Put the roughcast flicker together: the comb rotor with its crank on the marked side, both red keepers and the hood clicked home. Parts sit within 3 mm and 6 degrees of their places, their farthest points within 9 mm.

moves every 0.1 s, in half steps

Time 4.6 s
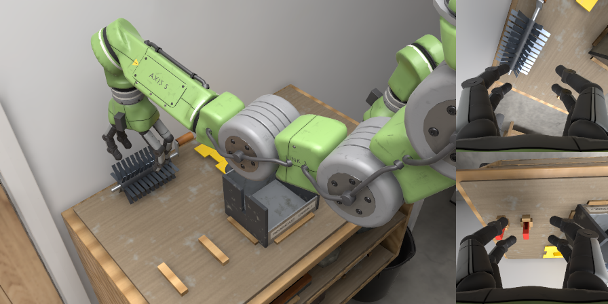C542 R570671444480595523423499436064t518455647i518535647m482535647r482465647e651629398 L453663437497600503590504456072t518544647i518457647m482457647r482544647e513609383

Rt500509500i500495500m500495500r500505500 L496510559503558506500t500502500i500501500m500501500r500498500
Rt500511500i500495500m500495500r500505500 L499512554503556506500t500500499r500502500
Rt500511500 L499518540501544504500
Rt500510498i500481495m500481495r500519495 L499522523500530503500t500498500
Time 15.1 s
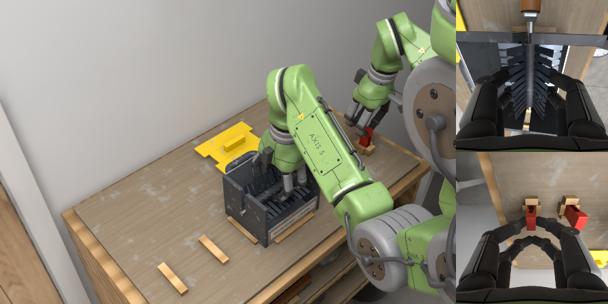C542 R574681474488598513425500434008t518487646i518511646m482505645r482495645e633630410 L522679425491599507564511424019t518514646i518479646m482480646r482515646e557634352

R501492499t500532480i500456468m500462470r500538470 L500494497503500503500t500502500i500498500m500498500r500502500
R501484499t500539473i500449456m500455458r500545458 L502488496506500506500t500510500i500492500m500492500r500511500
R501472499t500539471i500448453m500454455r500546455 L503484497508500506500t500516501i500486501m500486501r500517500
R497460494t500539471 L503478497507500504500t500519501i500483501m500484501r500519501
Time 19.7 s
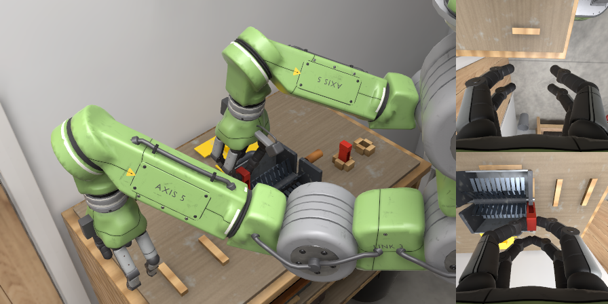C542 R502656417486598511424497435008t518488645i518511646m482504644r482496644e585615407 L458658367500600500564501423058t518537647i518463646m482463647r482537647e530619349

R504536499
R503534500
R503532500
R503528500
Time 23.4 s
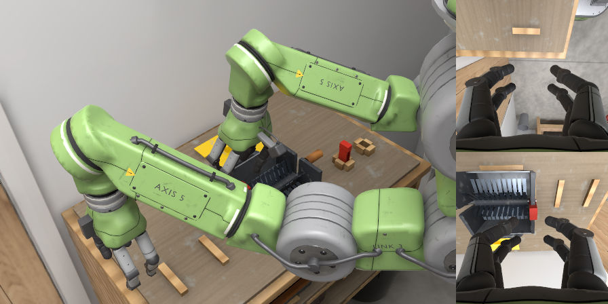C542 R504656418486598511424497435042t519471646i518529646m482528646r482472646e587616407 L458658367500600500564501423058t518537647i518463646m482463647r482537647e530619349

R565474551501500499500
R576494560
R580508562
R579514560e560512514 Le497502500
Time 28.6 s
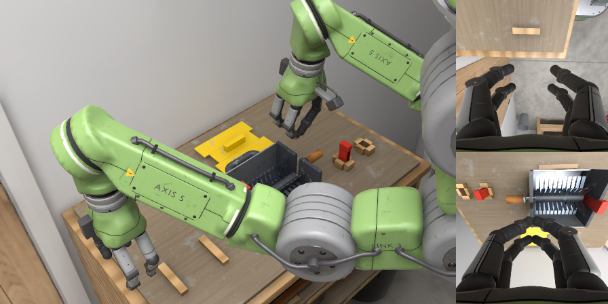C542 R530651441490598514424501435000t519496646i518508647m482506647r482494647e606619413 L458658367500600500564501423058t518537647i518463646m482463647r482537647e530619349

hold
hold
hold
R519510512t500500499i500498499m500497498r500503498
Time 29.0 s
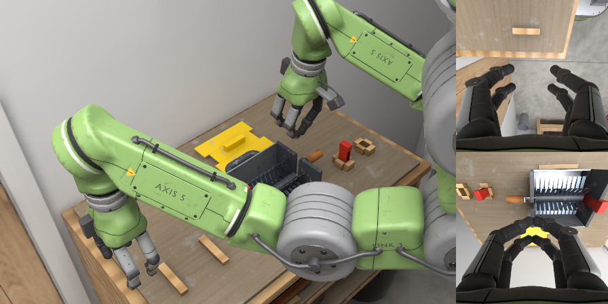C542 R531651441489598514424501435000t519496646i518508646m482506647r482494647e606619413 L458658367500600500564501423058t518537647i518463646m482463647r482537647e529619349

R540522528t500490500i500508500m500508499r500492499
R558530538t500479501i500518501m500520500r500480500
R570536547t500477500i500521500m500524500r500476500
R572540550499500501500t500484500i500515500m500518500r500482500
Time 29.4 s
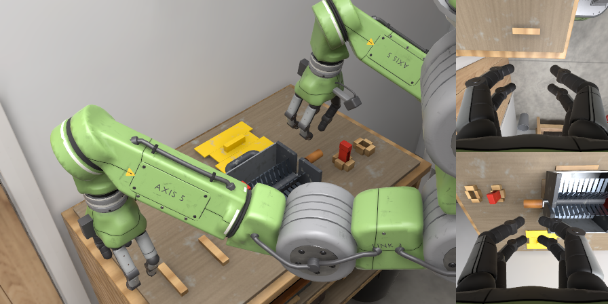C542 R542657449489598514424500435029t519477647i518522647m482521647r482479647e615624413 L458658367500600500564501423058t518537647i518463646m482463647r482537647e530619349

R572540550m500509500r500491500
R569542550t500498500
R565544546
R549542534m500499500
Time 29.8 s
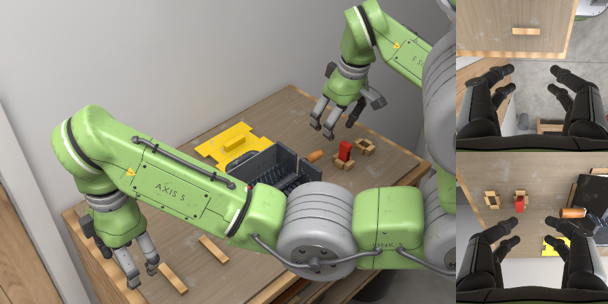C542 R556667459488599512424499435043t519470646i518529647m482530647r482470647e626630412 L458658367500600500564501423058t518537647i518463646m482463647r482537647e529619349

R531538521t500501500r500501500
R515522507
R506506500
hold
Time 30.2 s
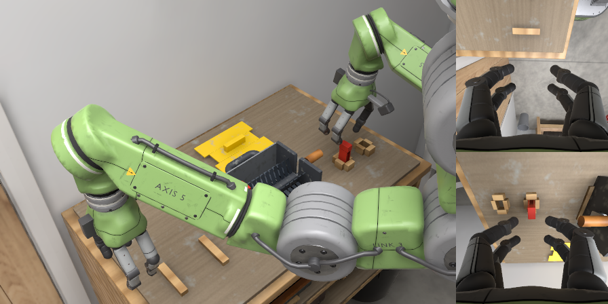C542 R560672462488599513424499435043t519471646i518529647m482529647r482471647e628632411 L458658368500600500564501423058t518537647i518463646m482463647r482537647e529619349

hold
R503510500500496500500t500505500i500495500m500495500r500505500
R503524500
R503530500500498500500t500505500i500495500m500495500r500505500
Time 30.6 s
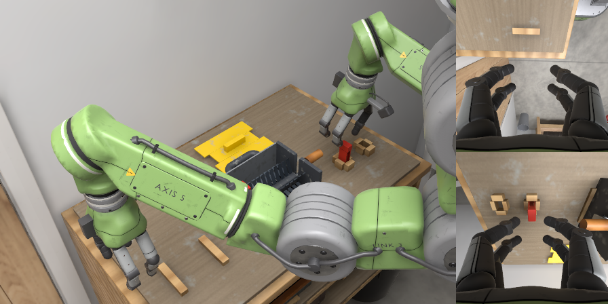C542 R560674462489599513425500434038t519474646i518527647m482527647r482473647e628633411 L458658367500600500564501423058t518537647i518463646m482463647r482537647e529619349

R501528501t500505500i500495500m500495500r500505500
R500522500t500505500i500495500m500495500r500505500
R501516499t500505500i500495500m500495500r500505500
R504508499t500505500i500495500m500495500r500505500
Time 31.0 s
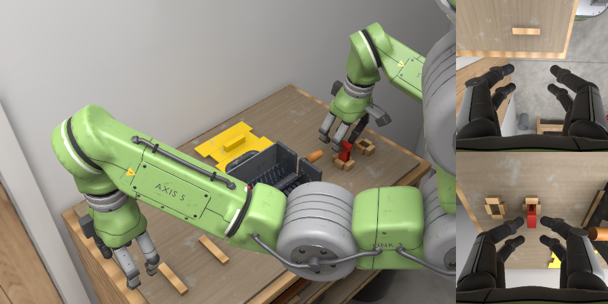C542 R560680462489599513426500433024t519481646i518521647m482521647r482479647e629634411 L458658368500600500564501423058t518537647i518463646m482463647r482537647e529619349

R504502499501500501500t500505500i500495500m500495500r500505500
Rt500505500i500495500m500495500r500505500
Rt500505500i500495500m500495500r500505500
Rt500505500i500495500m500495500r500505500
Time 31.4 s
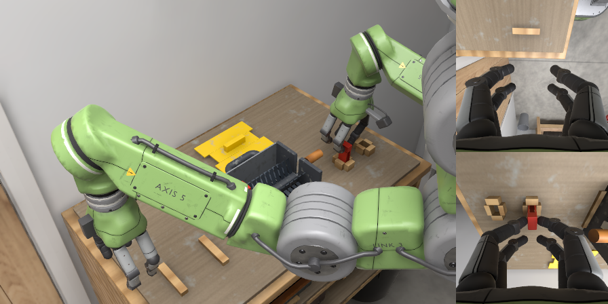C542 R560680462488598513426500433013t519486647i518516647m482515647r482485647e629635410 L458658367500600500564501423058t518537647i518463646m482463647r482537647e529619349

Rt500499500i500499500m500495500r500505500
Rt500499500m500495500r500505500
Rm500495500r500505500
Rm500495500r500505500
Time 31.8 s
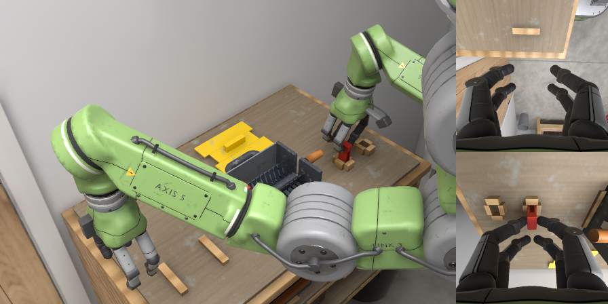C542 R560680462488598513426500433014t519486647i518515647m482509647r482491647e629635410 L458658367500600500564501423058t518537647i518463646m482463647r482537647e529619349

Rt500502499i500498499m500499499r500501499
Rt500517492i500476488m500478487r500522487
Rt500532481i500457471m500460469r500540469
Rt500539471i500448455m500452454r500548454
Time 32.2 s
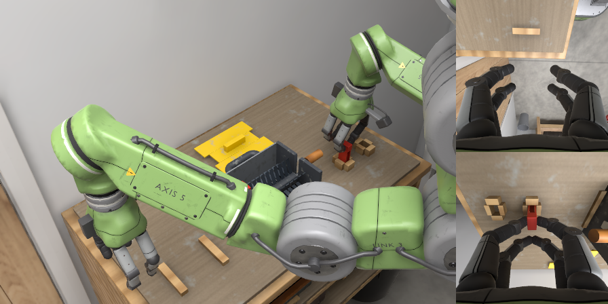C542 R560680462488598513426500433009t519488646i518513646m482505645r482495645e629635410 L458658367500600500564501423058t518537647i518463646m482463647r482537647e529619349

R501494499i500449456m500454455r500546455
R501486499t500537473m500454456r500546456
R503472500
R501458499
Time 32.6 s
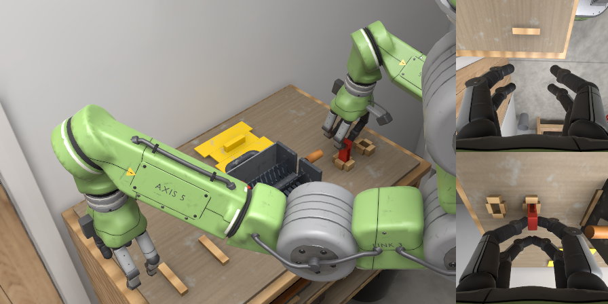C542 R560677462488598513426500433008t519490645i518513645m482504644r482496644e629634411 L458658368500600500564501423058t518537647i518463646m482463647r482537647e529619349

R489436491
R475420480
R463416472
R453422465499502499500
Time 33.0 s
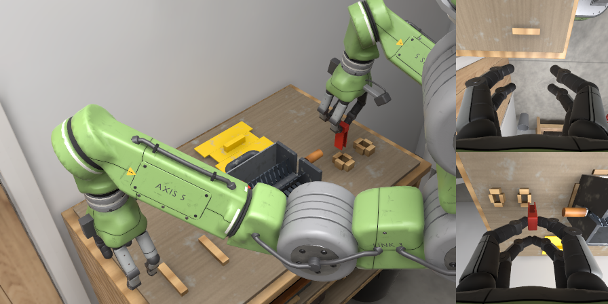C542 R555661458488598513425500433008t519490645i518513645m482504644r482496644e624628413 L458658368500600500564501423058t518537647i518463646m482463647r482537647e529619349

R445432456
R438446452
R431468447500502500500
R428486444
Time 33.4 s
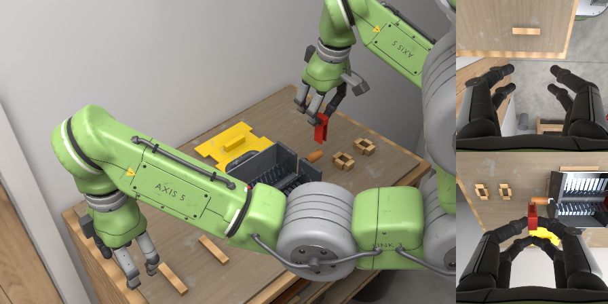C542 R541650448489598514424501434008t519490645i518513645m482504644r482496644e613621414 L458658367500600500564501423058t518537647i518463646m482463647r482537647e529619349

R442500453
R460506469
R482506484
hold
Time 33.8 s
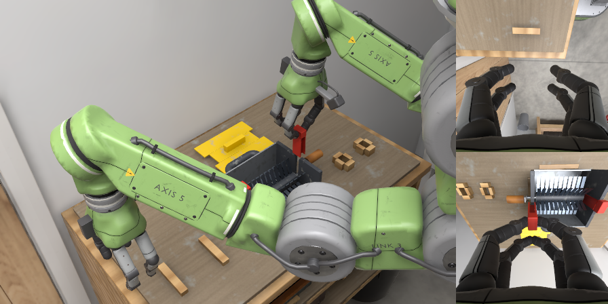C542 R531651441490599514424501435008t519490645i518513645m482504644r482496644e605620413 L458658367500600500564501423058t518537647i518463646m482463647r482537647e530619349

hold
hold
hold
hold
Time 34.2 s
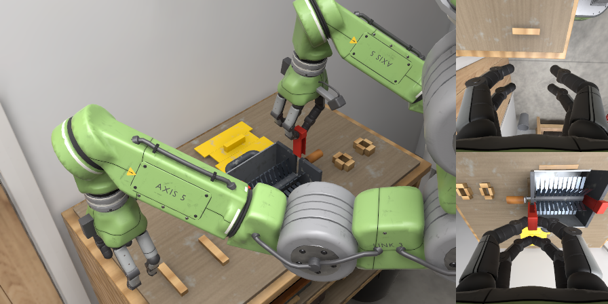C542 R531651441489599513424500435008t519490645i518513645m482504644r482496644e606621413 L458658367500600500564501423058t518537647i518463646m482463647r482537647e530619349

R501500501498500504500
R503502503496498507500
R504506502
R504508502
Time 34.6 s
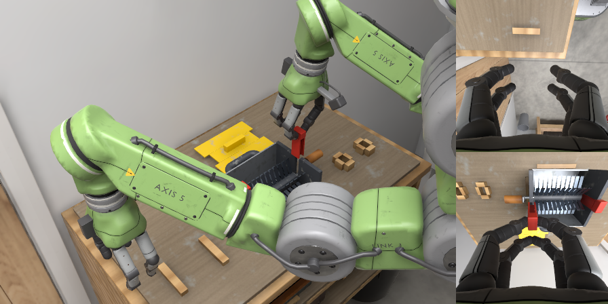C542 R531652441486598511425497434008t519490645i518513645m482504644r482496644e607622414 L458658367500600500564501423058t518537647i518463646m482463647r482537647e530619349

R503512500
R503518500
R501526499
R503532500
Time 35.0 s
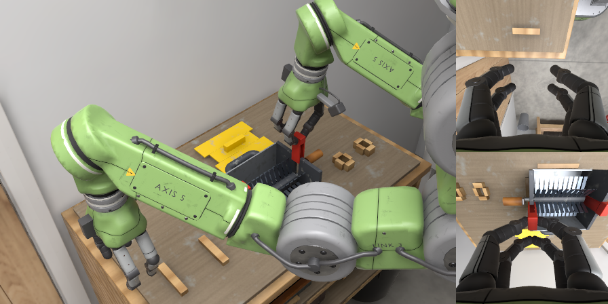C542 R531656441486598511425497434008t519490645i518513645m482504644r482496644e607625413 L458658367500600500564501423058t518537647i518463646m482463647r482537647e529619349

R504536499
R503536500
R503532500
R503526500
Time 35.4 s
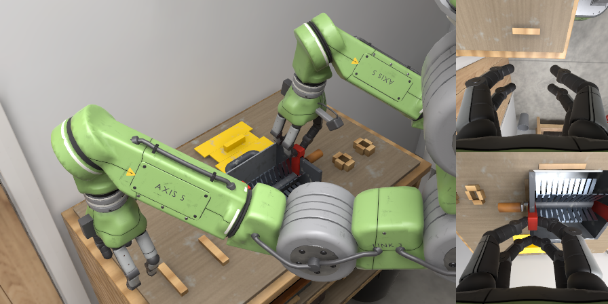C542 R531664441486598511425497434008t519490645i518513645m482504644r482496644e609629413 L458658367500600500564501423058t518537647i518463646m482463647r482537647e530619349

R503522500
R503524500
R503530500
R501534501
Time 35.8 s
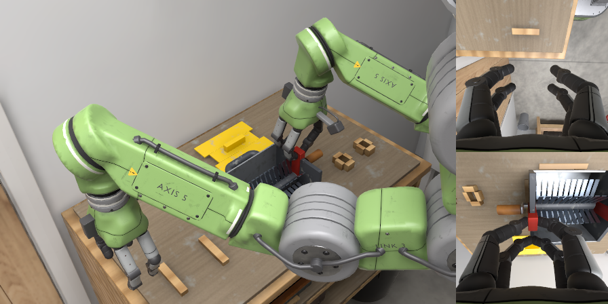C542 R531665441485598511425496434007t519490644i518513645m482504644r482496644e609630413 L459657367499600501564501423058t518537647i518463646m482463647r482537647e529619349

R501534501
hold
R501522501e510502496 Le500502500
R501510501
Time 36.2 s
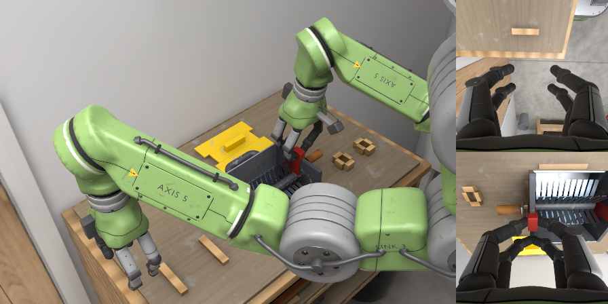C542 R531665441486598511425496434007t519490644i518513645m482504644r482496644e609629413 L459657367499600501564501423058t518537647i518463646m482463647r482537647e529620349

R501498501
R503490500
R503490500
hold
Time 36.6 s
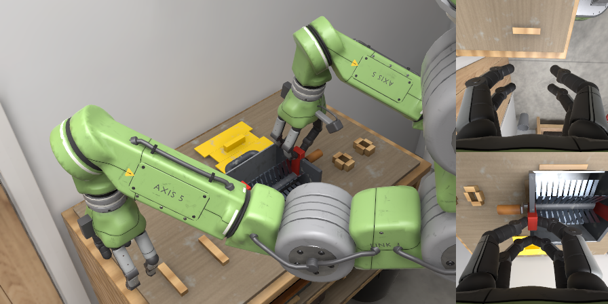C542 R531665441487599511425497434008t519489645i518513645m482504644r482496644e609628413 L458658368500600500564500423058t518537647i518463646m482463647r482537647e529620349

R503490500
hold
Rt499529482i500458471m500462470r500538470 L506498503t500497500i500503500m500503500r500497500
Rt500511495i500483493m500485492r500515492 L514498523t500495500i500505500m500505500r500495500
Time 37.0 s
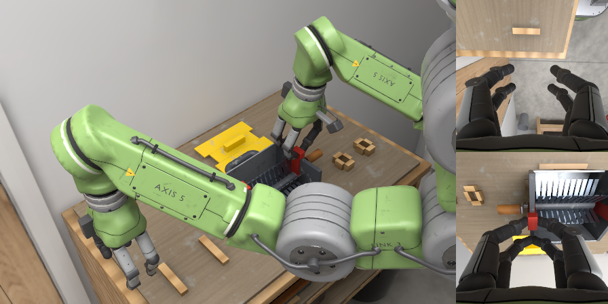C542 R531665441486598511425497434008t519489645i518513645m482504644r482496644e610628413 L458658368500600500564501423057t518536647i518464647m482463647r482537647e530620349

Rt500499500i500500501m500500501r500500501 L521498549t500495500i500505500m500505500r500495500
R503486500t500499500i500501500m500501500r500499500 L532498574t500495500i500505500m500505500r500495500
R503480500t500499499i500501499m500501499r500499499 L539498590t500496499i500505499m500506499r500494499
R504472499t500499499i500501499m500501499r500499499 L540498594503500500500t500484496i500522494m500522494r500478494
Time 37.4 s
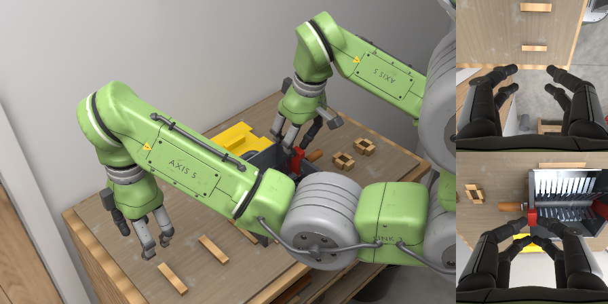C542 R531662441486598512425497434013t519486645i518515646m482507645r482493645e609627413 L464657383499600500564500423045t518530647i518470646m482469647r482531647e532619354

R507460502t500495500i500505499m500506500r500494500 L540500594t500496499i500505499m500505499r500495499
R525458518497500497500t500487501i500512500m500516501r500484501 L539498593t500503501i500497501m500497501r500503501
R547464535496502496500t500485502i500513501m500520502r500481502 L540498594i500490503r500510503
R564480547496502496500t500490501m500516501r500484501 L540498597
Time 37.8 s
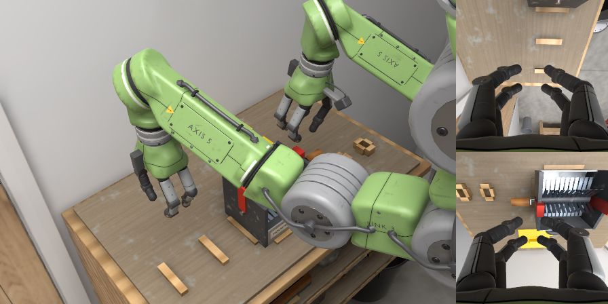C542 R535653445487599510425497434033t519475646i518524646m482520646r482480646e610623414 L472658403500600501564501424039t518528646i518474646m482473646r482526646e534617361

R574498554494500494500 L541498596503500500500
R578506559496500493500 L540496594
R576508557496502493500 L539498593
R575508559496502493500 L539498593
